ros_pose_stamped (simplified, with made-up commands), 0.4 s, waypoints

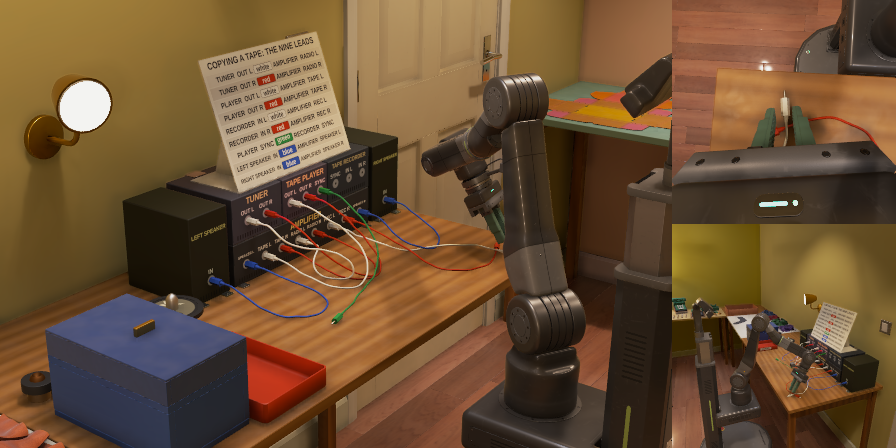R 323 -292 847, -49 -7 -87, -15 99 0, 21. Base. Camera -775 1728 1738, 58 -74 -35, -79 -62 -1
pose: {position: {x: 0.3225, y: -0.2923, z: 0.8470}, orientation: {x: 0.075, y: -0.963, z: 0.018, w: 0.257}}
gripper: {position: 0.0214}
base: {forward: 0.0000, left: 0.0000, turn_left: 0.000}

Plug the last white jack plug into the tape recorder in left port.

pose: {position: {x: 0.3117, y: -0.2924, z: 0.8183}, orientation: {x: 0.060, y: -0.964, z: 0.014, w: 0.260}}
